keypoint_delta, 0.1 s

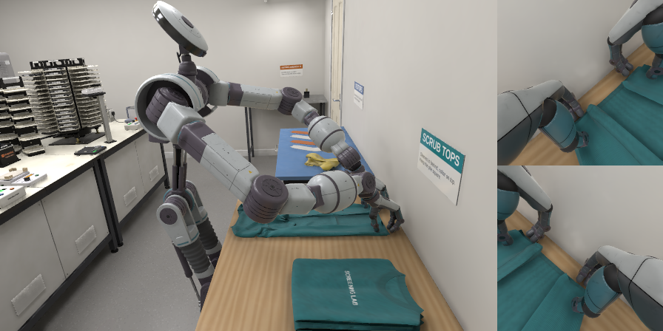R 505 740 1170, 1 100 1, 100 -1 9, 36, tips 21 30 153, 30 86 155, 6 87 155. L 527 740 1362, -1 100 0, -95 0 32, 36, tips 21 -30 153, 30 -87 154, 6 -87 154. Base. Camera 763, -2 35 94, 100 7 0

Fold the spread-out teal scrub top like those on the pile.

R500502500496500499505499500t501500501i500497500m500497500 L500502500497500502505499499t500500500i500501500m500502500 B500500500
